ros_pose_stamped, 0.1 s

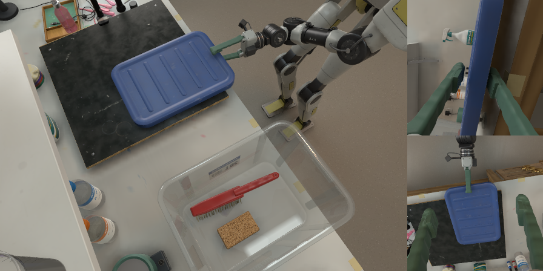R 432 -47 443, 0 0 -100, 0 100 0, 124. L 519 -95 15, 99 -14 1, 1 0 -100, 35. Camera 868 507 839, -17 -37 -91, -87 49 -4
right_pose: {position: {x: 0.4317, y: -0.0466, z: 0.4430}, orientation: {x: 0.000, y: -1.000, z: 0.000, w: 0.000}}
right_gripper: {position: 0.1240}
left_pose: {position: {x: 0.5186, y: -0.0949, z: 0.0146}, orientation: {x: -0.461, y: 0.533, z: -0.534, w: 0.467}}
left_gripper: {position: 0.0347}

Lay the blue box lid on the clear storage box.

right_pose: {position: {x: 0.4314, y: -0.0467, z: 0.4432}, orientation: {x: 0.000, y: -1.000, z: 0.000, w: 0.000}}
left_pose: {position: {x: 0.5183, y: -0.0950, z: 0.0146}, orientation: {x: -0.462, y: 0.534, z: -0.534, w: 0.466}}
left_gripper: {position: 0.0000}
